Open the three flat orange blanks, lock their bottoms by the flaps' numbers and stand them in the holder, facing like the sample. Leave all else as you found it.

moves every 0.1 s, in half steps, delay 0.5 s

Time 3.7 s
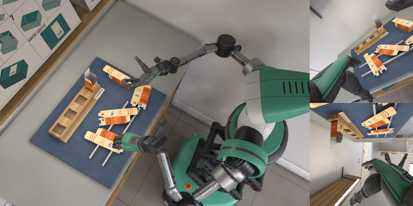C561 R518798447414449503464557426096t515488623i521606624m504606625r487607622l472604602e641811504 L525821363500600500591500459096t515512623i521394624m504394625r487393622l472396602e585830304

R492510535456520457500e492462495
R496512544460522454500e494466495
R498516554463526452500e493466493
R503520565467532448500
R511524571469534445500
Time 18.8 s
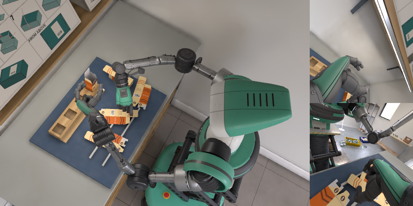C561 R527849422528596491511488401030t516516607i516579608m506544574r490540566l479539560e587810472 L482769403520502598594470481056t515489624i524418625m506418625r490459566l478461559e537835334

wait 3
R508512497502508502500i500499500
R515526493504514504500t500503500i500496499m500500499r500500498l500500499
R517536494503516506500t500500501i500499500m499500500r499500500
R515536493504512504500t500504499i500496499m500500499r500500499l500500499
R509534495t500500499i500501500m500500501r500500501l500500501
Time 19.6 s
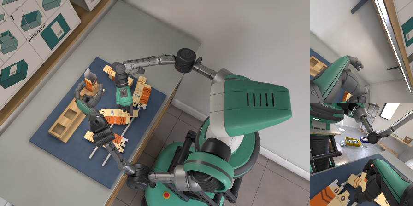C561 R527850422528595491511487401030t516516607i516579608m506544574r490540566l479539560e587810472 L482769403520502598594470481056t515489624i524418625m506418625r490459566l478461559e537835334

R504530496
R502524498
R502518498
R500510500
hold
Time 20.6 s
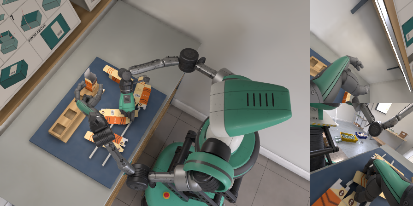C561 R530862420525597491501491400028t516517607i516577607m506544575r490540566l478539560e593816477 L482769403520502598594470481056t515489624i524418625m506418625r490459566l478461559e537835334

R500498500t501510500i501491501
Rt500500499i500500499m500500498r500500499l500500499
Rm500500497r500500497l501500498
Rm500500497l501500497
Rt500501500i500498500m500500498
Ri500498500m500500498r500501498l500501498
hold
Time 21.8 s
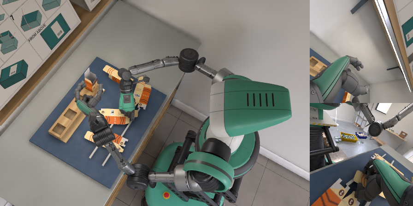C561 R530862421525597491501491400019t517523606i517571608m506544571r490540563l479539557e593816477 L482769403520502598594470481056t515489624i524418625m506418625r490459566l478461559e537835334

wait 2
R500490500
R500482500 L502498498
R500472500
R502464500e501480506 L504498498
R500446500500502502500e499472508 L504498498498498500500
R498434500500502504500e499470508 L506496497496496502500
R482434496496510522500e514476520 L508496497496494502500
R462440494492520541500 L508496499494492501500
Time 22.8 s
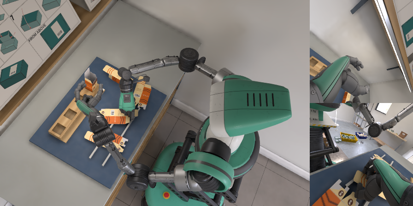C561 R530859421525597491501491400019t517523607i517571608m506544570r490541562l479540556e592815477 L482769403520502598594470481056t515489624i524418625m506418625r490459566l478461559e537835334

R452442495491526551500 L508496503494492499500
R452440497491528553500 L510496505494492499500
R450434501488528555500 L507496507496494500500
R449426503488528555500 L505496509494494501500
R451420507490528555500e535492528 L505498511494492501500
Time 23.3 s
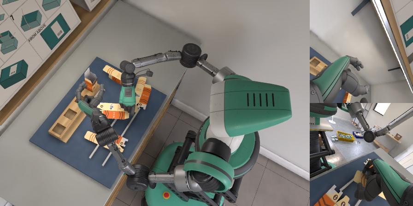C561 R525844420509599488495488401019t517523607i517571608m506544570r490541562l479540556e595809482 L484768402516505599594470486056t515489624i524418625m506418625r490459566l478461559e537835333

R453414509490528555500e530488523 L507498513494492501500
R456408514490526555500e526490519 L506500517496492500500
R458402518488526555500e523490514 L506498519496494500500
R460398520488526555500 L504500521494494499500
R466396521491526553500 L504500521494492501500
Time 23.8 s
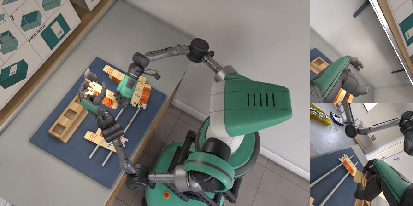C561 R510826420458589484480474406019t517523607i517571608m506544570r490541562l479540556e604808489 L485768404509510599595470494056t515489624i524418625m506418625r490459566l478461559e536833333

R474408517494520542500 L502502520
R482426514495512528500 L502502518
R489452509497506514500 L501502514498498500500
R493474505 L501502508
L502500504500500500500
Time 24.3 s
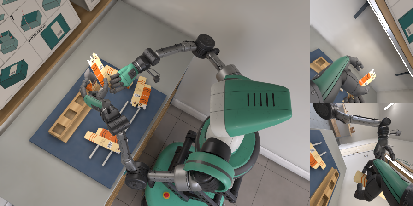C561 R498799425419558493475455414019t517523607i517571608m506544570r490541562l479540556e610805493 L486768409503515599595470502056t515489624i524418625m506418625r490459566l478461559e535831335

R500496500
hold
hold
hold
Rt500502499i500498499 L503506514502502496500
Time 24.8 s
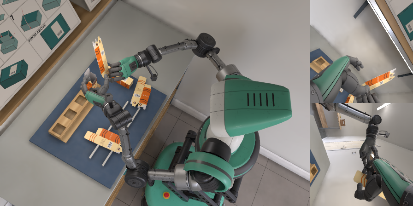C561 R494787428412547497476449417019t517523607i517571608m506544570r490541562l479540556e609803493 L486769412501516599595470504056t515489624i524418625m506418625r490459566l478461559e535831336

L503514530503504490500
R502500500500498502500m500500499 L496524540505510486500
R504500500500496502500r500500499 L488528537510516483500
R504500500502488504500 L483528524516524480500e505510509
R504500498501482508500 L485524513518528478500e501506490
R506500499501480510500 L489520505520528478500e501508490
R506500499501478510500 L497516506522528478500e506510503
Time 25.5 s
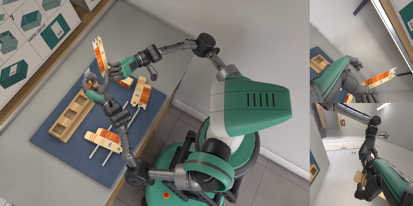C561 R494787428412547497476450417019t517523606i517571607m506544570r490541562l479540556e609803493 L486771416504514599594466501056t515489624i524418625m506418625r490459566l478461559e536832339

R506500501501478510500 L503514508522530478500e504508498
R506498501501478512500 L503512508522530480500e502504498
R506500499503478512500 L503514508522530482500e504504502
R504502498503476510500 L505512511524530482500e502502504
R504500498501476510500 L507510513524532482500e499496506
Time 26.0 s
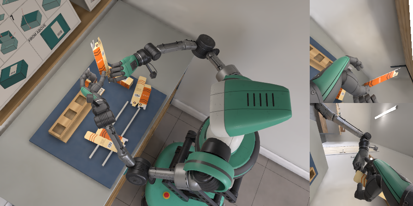C561 R496787427410542487489449415019t517523606i517571607m506544569r490541561l479540556e610807493 L484776421525499597585453477056t515489624i524418625m506418625r490459566l478461559e537834339

R504500498501476512500 L507512513522532484500e495492506
R504500498501478512500 L509510515522532486500e493486505
R504500498501478510500 L511508513522530486500e491484505
R504498498501478510500 L509496509519522490500e495488506
R502500498501478510500 L506486503517510494500e497494506
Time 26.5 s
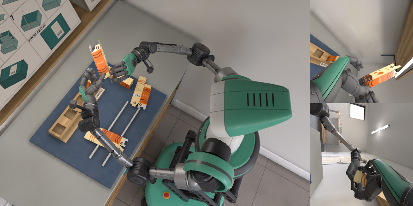C561 R497787426411534468512450414019t517523606i517571607m506544569r490541561l479540556e606818488 L486779423548473584565447446056t515489624i524418625m506418625r490459566l478461559e538835340

R502500498501482506500 L499474506511498495500e500498502
R502500498502488504500 L493466509507488495500e498498496
R502500498 L495474510505488494500e497498490
L497488506e499500490
L500498504500498496500e499502494
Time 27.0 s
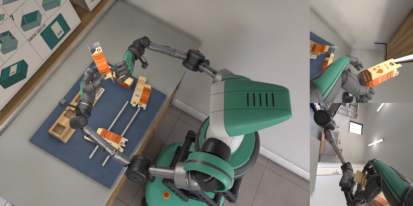C561 R499787425417525450534453419019t517523606i517571607m506544569r490541561l479540556e601823482 L488780426563452562541453422056t515489624i524418625m506418625r490459566l478461559e536832342

L500500502500498498500
hold
R500498500
hold
hold
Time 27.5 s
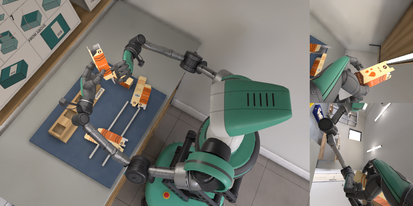C561 R499787424421522443544455422019t517523606i517571607m506544569r490541561l479540556e598823480 L487774428557446561543456421056t515489624i524418625m506418625r490459566l478461559e536831341

hold
hold
L503496494498500500500t500494500i500506500m500506500
L505494490t500489500i500511500m500511500
L507492487496500498500t500496500i500502500m500502500
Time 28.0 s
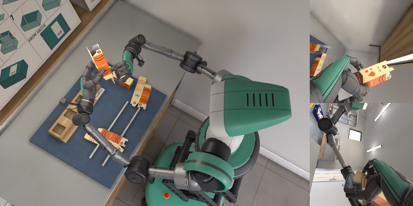C561 R499787424421522443543455422019t517523606i517571607m506544569r490541561l479540556e598823480 L487774428556445562543456421056t515489624i524418625m506418625r490459566l478461559e536832340

L507492489t500490499i499504500m500504499r500500498l501499499
Lt501483497i499508499m500507498r500500497l501499497
Lt501480495i499511498m500510497r500500497
L500500498t501482496r500500497l501500498
Lt501481496i499511498m500510498r500500497l501500498
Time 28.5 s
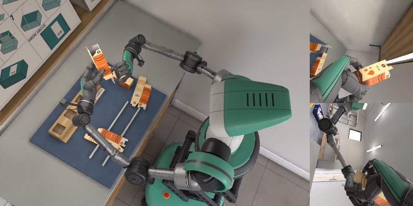C561 R499787424421522443543455422019t517523606i517571607m506544569r490541561l479540556e598823480 L488773426556446562543454422042t515482625i524425625m506426625r490459566l478461559e536832339

Lr500500497l500500498
Lr500500497l500500498
Li499510498l500500498
Lt501483496i499509498m499509497r500499497l500499498
Lt501484497i499508499m499508498l500499498
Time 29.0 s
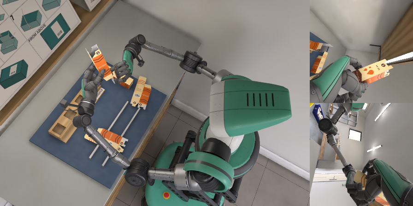C561 R499787424421522443543455422019t517523606i517571607m506544569r490541561l479540556e598823480 L488773425556446563543454422037t515478624i523426625m506426625r490459562l479460556e536832338

Rt500499500i500501500m500500501r500500501 Lt501485497r500499498
Rt498495501i499504500m500500504r500500502l500500502 Lr500499498l500499499
Rt499492501i499507500m500500505r500501503l500499503 Lm500507498
Ri499507500r500500502 Lt501486497i500507499r499499499
Rr500500502
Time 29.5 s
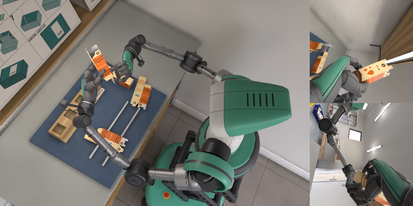C561 R499787424421522443543455422019t517523606i517571607m506544569r490541561l479540556e598823480 L488773425556446563543454422037t515479624i523427625m506427625r490459558l478459552e536832338

Ri500501500l500500501 Lt501487497
Rr500499501 Lm500506498r500499500
Rr500499501
hold
Lt501485497m500507498
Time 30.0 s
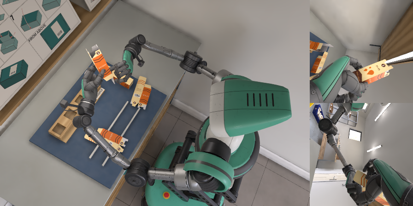C561 R499787424421522443543455422030t516516607i516578607m506544574r490541564l478539559e598823480 L488773425556446563543454422037t515479624i524427626m506427625r490458556l478458551e536832338

Lt501484497i499508498m500508498
R504498502
R510496505
R517496512
R526492519
R536490526
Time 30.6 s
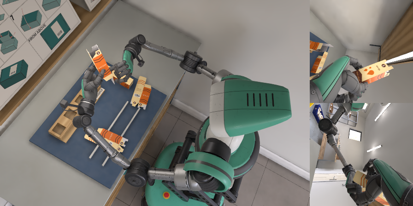C561 R499787424421522443543455422030t516516607i516578607m506544574r490540566l478539560e598823480 L488773425556446563543454422037t515479624i524427626m506427625r490457556l478458551e536832338

R540490526e532498525
R536490524
R521492514
hold
hold
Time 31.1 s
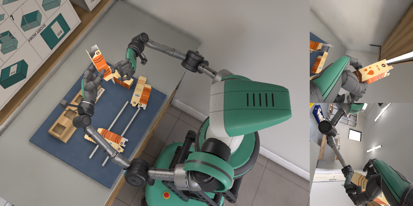C561 R504785428421522443543455422030t516516607i516578607m506544574r490540566l478539560e602824483 L488773425556446563543454422037t515479624i524427625m506427625r490457556l478458551e536832338

hold
R502500500
Rt501498504i500503506m500500505
Rt503491512i501512514m499505522 L502498500
Rt500483515i504521515m498528543
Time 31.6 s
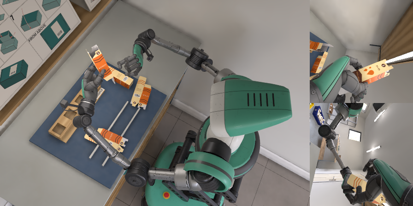C561 R509784431421522443543455422030t516516607i516578607m506544574r490540566l478539560e606823486 L488773425556446563543454422037t515479624i524427625m506427625r490457556l478458551e536832338

Rt497477510i506520509m500551542
Rt499483504i506512502m501554524
Rt501490500i504504500m502532506
Rt500496500i502502500m501515500
hold
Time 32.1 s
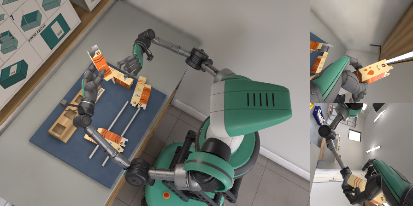C561 R509784431421522443543455422042t518509616i516588619m506545591r490540566l478539560e606823486 L489772425556446563543454422037t515479624i524427625m506427625r490457556l478458551e536832338

hold
R509496509498502496500t499503501i500494501m500496500 L506504503498502504500
R520492520495504489500t499508501i500488501m500490500 L512508505495502512500
R527488535490508477500t500513501i500487500m500487500 L517512506492502523500
R530486543485512466500t500513500i500488500m500488500 L521514506488502535500
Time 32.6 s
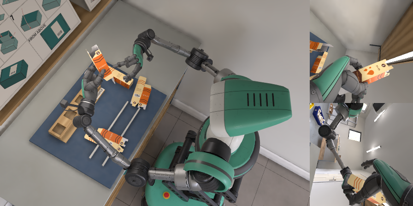C561 R509784431421522443543455422096t516487623i523606624m506604625r490540566l478539560e606823486 L488772425556446563543454422037t515479624i524427625m506427625r490457556l478458551e536832338

R531482547482514462500t500512500i500488500m500488500 L523516506488504539500
R531482549478514462500t500512500i500487500m500488500e553478534 L523516508488504541500
R529478549476514463500t500514500i500488500m500488500 L521518508486506541500
R529476549476514463500t500512500i500488500m500488500 L521520506486506541500
R528474545473514465500t500510500i500488500m500488500 L519518506486506539500
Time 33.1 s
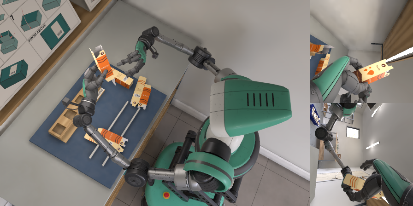C561 R514783438422531446531444423076t515501624i523591625m506592625r490540566l478539560e612822490 L492776427564458565548457424037t515479624i524427625m506427625r490457556l478458551e535831337

R526474539471514467500t500509500i500488500m500488500 L519520506486506539500
R523474530469514469500t500509500i500495500m500489500 L519518506486506539500
R520474522469514469500t500510500i500495500m500495500e535490510 L521520506486508539500
R513474513467514470500t500501500i500499500m500499500e527490507 L520518504486508537500
R506476503465514472500t501508497i500493498m500495498r500500499l501500499e529484509 L518520504484508537500
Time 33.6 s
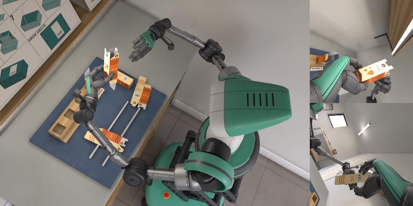C561 R521778450427544448502425434041t515518624i523572625m506574625r490540566l478539560e623818496 L497782428576489564558466426037t515479624i524427625m506427625r490457556l478458551e533827337

R499482494464512474500t500502500i500498500m500498500r499500500l501500500 L518520504484508537500
R493488487464510476500t500503500i500499500m500499500 L520520504484508535500
R484496478473508485500t501511497i499496499m500496498r500501498l500500498 L517516506489506527500
R481504472485504492500t500499500i500501500m500501500r500500501l500500501 L516514506492504517500
R482506476494502497500t500505499i500498500m500497500r500500499l500500499 L512508503
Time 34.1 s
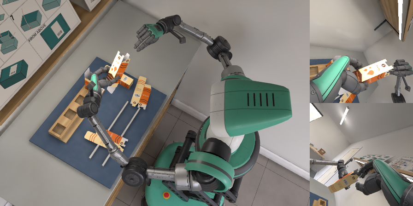C561 R526772456433548443472413460020t515528624i523563625m506563625r490540566l478539560e633814500 L502788430578523559563478425037t515479624i524427625m506427625r490457556l478458551e531823336

R489506487t499495502i501503501m500503502r500500501l500500501 L506504501498502502500
R496502496t500501500i500499500m500499500
Rt500496501i500502500m500502500
Rm500501500
hold
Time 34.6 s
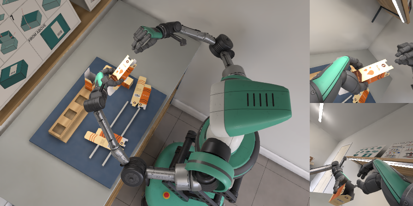C561 R522770451436544437457411483009t515535623i523559625m506560624r490540565l479539559e635811501 L507794431572547551563485424037t515479624i524427625m506427625r490457556l478458551e530820335

hold
R491488493507500491500
R481480486512500481500
R478484480510500485500
R478500476
R478514476
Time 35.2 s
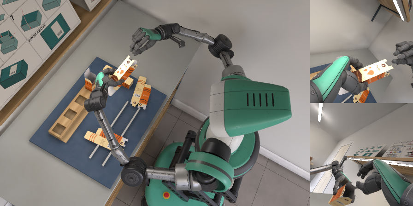C561 R522771450436544437457411482013t515532624i523561625m506561625r490540566l478539559e634812501 L507794431573547550563485424037t515479624i524427625m506427625r490457556l478458551e530820335

R482522480
R495526489
R508526499e518506504
R512526503
R510522501
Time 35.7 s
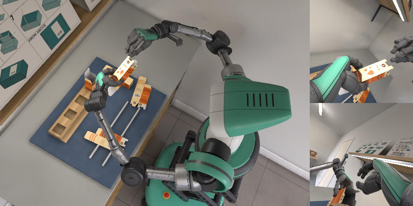C561 R517769446440553440449417477013t515532624i523561625m506561625r490540566l478539559e629805500 L507794431573547550563485424037t515479624i524427625m506427625r490457556l478458551e530820335

R504514498
L500500500
hold
Lt502484497i500507499m499508498
hold
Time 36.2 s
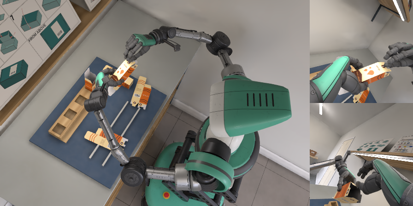C561 R517777444440553440449417477013t515532624i523561625m506561625r490540566l478539559e630807501 L507794431573547550563485424037t515479624i524427625m506427625r490457556l478458551e530820335

hold
R498506496
R497512494
R495514491
R496506498500500498500
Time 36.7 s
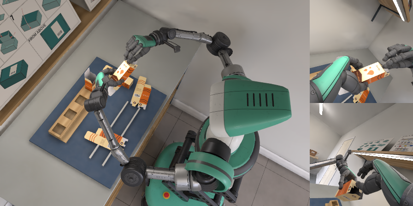C561 R517777444440553440449417477013t515532624i523561625m506561625r490540566l478539559e630807500 L507794431573547550563485424037t515479624i524427625m506427625r490457556l478458551e530820335

R500490522505498492500
R501478546509498489500
R497488552507498493500 Lt501485497m500507498
R490506543
R488520521
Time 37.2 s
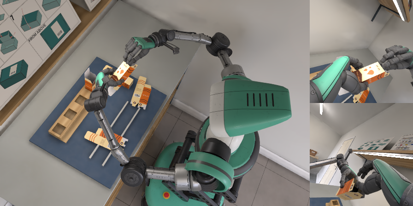C561 R516779443440553440449417477013t515532624i523561625m506561625r490540566l478539559e630808500 L507794431573547550563485424037t516479624i524427625m506427625r490457556l478458551e530820336

R494524501
R503514488
R514502481
R516496478
R512498479
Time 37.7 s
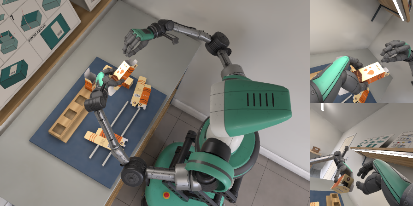C561 R515778453444558441445421473013t515532624i523561625m506561625r490540566l478539559e629807500 L507794431573547550563485424037t516479624i524427625m506427625r490457556l478458551e530820336

R506502481
R502502484
R509490489
R519476492e512482503
R524468486e517476506
